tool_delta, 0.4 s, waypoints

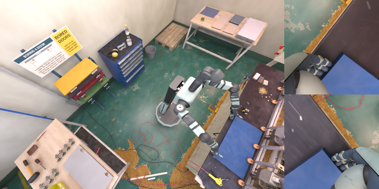R 719 1329 -162, 73 31 -61, -23 95 20, 81, tips 13 -11 103, 17 89 104, 3 90 105, -11 90 102. L 1057 1334 235, 73 31 -61, 23 -95 -21, 81, tips 12 11 103, 18 -89 104, 3 -89 106, -11 -90 102. Base. Camera 1390, -7 91 40, 100 8 0

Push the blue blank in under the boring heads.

R500491526500500500500t500500501i500499500m501497501r500500500 L500508526500500499500t500500500i500501500m500502500r500500500 B500500500
